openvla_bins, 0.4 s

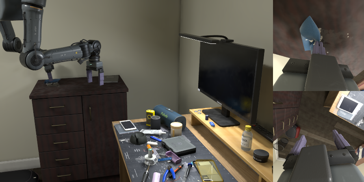R -242 -55 1614, 2 96 28, 73 18 -66, 94. L -687 -92 2196, 15 93 33, 40 25 -88, 2. Base. Camera 550, -2 -96 -28

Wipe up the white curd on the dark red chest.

128 128 128 128 128 128 255 137 137 117 128 128 128 0 128 128 128
